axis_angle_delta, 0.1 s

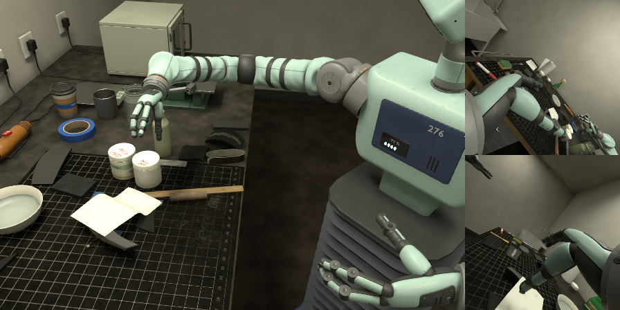R 511 -404 214, 38 49 -78, 69 41 59, 81, tips 13 -10 103, 18 89 104, 3 90 105. L 509 122 331, -8 -100 1, -97 8 25, 81, tips 13 10 103, 18 -89 104, 3 -89 105. Camera 830 256 687, -53 -61 -59, -77 64 3

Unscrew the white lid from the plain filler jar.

right position: -0.6 -3.1 -4.0; rotation: -0.76 0.65 -0.09 17.0; thumb: 0.0 0.0 0.0; index: 0.0 0.0 0.0; middle: 0.0 0.0 0.0
left position: 0.0 0.0 0.0; rotation: -0.14 -0.95 -0.26 0.1
